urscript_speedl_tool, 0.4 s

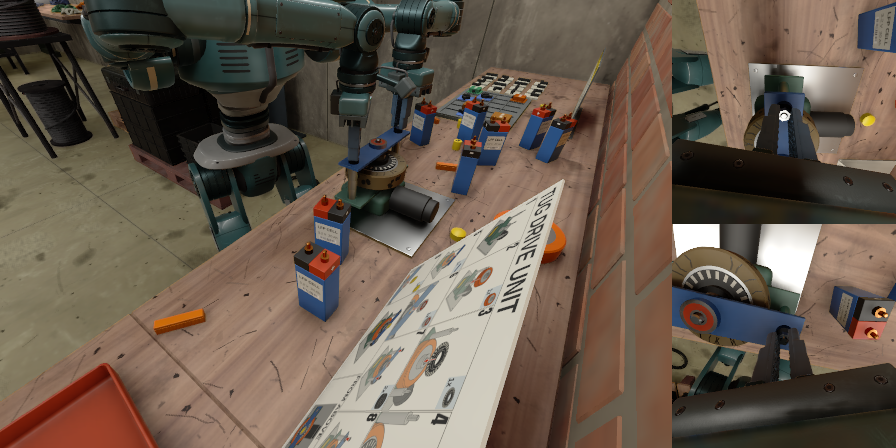R 39 280 563, 1 100 2, -17 2 -99, 12. L 154 280 718, 0 100 -1, 68 -1 -73, 12. Base. Camera 1315, 1 64 77, 100 -1 0

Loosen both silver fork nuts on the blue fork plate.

speedl(in_tool([0.000, 0.000, 0.000, 0.00, -0.01, 0.00]), a=5) # right
rq_move(202) # right
speedl(in_tool([0.000, 0.000, 0.000, 0.00, 0.00, 0.00]), a=5) # left
rq_move(203) # left
set_base([0.000, 0.000, 0.000])
